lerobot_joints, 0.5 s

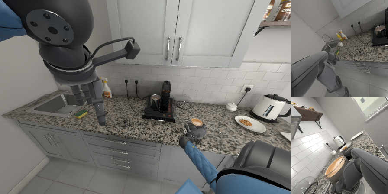R joints -12 20 18 93 -62 -69 171, 326 -675 1005, 66 -72 -20, -73 -68 8, 73, tips 13 1 123, 28 91 125, 6 90 124, -16 88 121. L joints 132 5 -87 104 94 -92 98, 360 -66 1386, 0 0 -100, -100 0 0, 96, tips 17 13 122, 29 -106 124, 6 -107 125, -18 -107 121. Torso joints 521. Camera 97 -54 1551, 72 -49 -50, -56 -83 0
{"right_j1.pos": -11.8, "right_j2.pos": 19.8, "right_j3.pos": 17.9, "right_j4.pos": 92.9, "right_j5.pos": -62.2, "right_j6.pos": -68.7, "right_j7.pos": 171.1, "right_grip.pos": 76, "right_thumb_x.pos": 12.6, "right_thumb_y.pos": 0.7, "right_thumb_z.pos": 123.2, "right_index_x.pos": 27.6, "right_index_y.pos": 91.1, "right_index_z.pos": 124.9, "right_middle_x.pos": 5.6, "right_middle_y.pos": 89.6, "right_middle_z.pos": 124.4, "right_ring_x.pos": -16.3, "right_ring_y.pos": 88.4, "right_ring_z.pos": 121.0, "left_j1.pos": 131.9, "left_j2.pos": 5.4, "left_j3.pos": -87.3, "left_j4.pos": 103.5, "left_j5.pos": 94.4, "left_j6.pos": -92.1, "left_j7.pos": 98.2, "left_grip.pos": 100, "left_thumb_x.pos": 16.8, "left_thumb_y.pos": 12.6, "left_thumb_z.pos": 122.0, "left_index_x.pos": 29.1, "left_index_y.pos": -105.9, "left_index_z.pos": 123.5, "left_middle_x.pos": 5.6, "left_middle_y.pos": -106.9, "left_middle_z.pos": 124.6, "left_ring_x.pos": -18.0, "left_ring_y.pos": -107.0, "left_ring_z.pos": 121.0, "t1.pos": 521.3}

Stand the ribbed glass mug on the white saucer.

{"right_j1.pos": -8.7, "right_j2.pos": 14.5, "right_j3.pos": 22.3, "right_j4.pos": 88.8, "right_j5.pos": -68.4, "right_j6.pos": -62.5, "right_j7.pos": 171.8, "right_grip.pos": 61, "right_thumb_x.pos": 19.1, "right_thumb_y.pos": 47.6, "right_thumb_z.pos": 116.3, "right_index_x.pos": 25.6, "right_index_y.pos": 66.2, "right_index_z.pos": 123.8, "right_middle_x.pos": 5.6, "right_middle_y.pos": 72.7, "right_middle_z.pos": 122.4, "right_ring_x.pos": -16.4, "right_ring_y.pos": 82.0, "right_ring_z.pos": 121.0, "left_j1.pos": 132.0, "left_j2.pos": 5.5, "left_j3.pos": -87.3, "left_j4.pos": 103.6, "left_j5.pos": 94.5, "left_j6.pos": -92.1, "left_j7.pos": 98.3, "left_grip.pos": 100, "left_thumb_x.pos": 16.8, "left_thumb_y.pos": 12.6, "left_thumb_z.pos": 122.0, "left_index_x.pos": 29.1, "left_index_y.pos": -105.9, "left_index_z.pos": 123.5, "left_middle_x.pos": 5.6, "left_middle_y.pos": -106.9, "left_middle_z.pos": 124.6, "left_ring_x.pos": -18.0, "left_ring_y.pos": -107.0, "left_ring_z.pos": 121.0, "t1.pos": 521.3}
